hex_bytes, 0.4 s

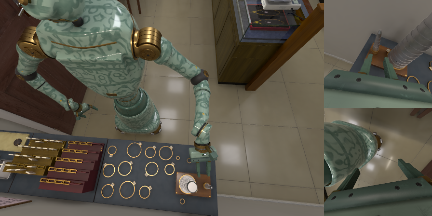R -633 1104 448, 24 97 8, -87 25 -43, 110. L 159 729 -6, 7 58 -81, -100 0 -9, 32. Base. Camera 1650, -3 92 40, 100 4 0

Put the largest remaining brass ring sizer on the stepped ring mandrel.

8008008008008008000005E19CA62C8A77FE781B51800800800
